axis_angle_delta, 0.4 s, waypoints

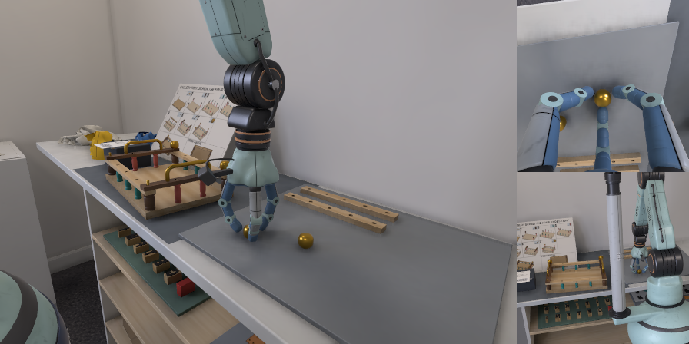R 374 -17 29, 0 0 -100, 59 81 0, 33, tips 0 -25 146, 21 12 147, -21 12 147. Base. Camera 33 -362 284, 69 66 -30, 70 -71 3

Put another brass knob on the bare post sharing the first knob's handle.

position: 0.0 0.0 0.0; gripper: 0.8; thumb: 0.0 0.6 0.0; index: -0.5 -0.3 0.0; middle: 0.6 -0.3 0.0
base: 0.0 0.0 0.0
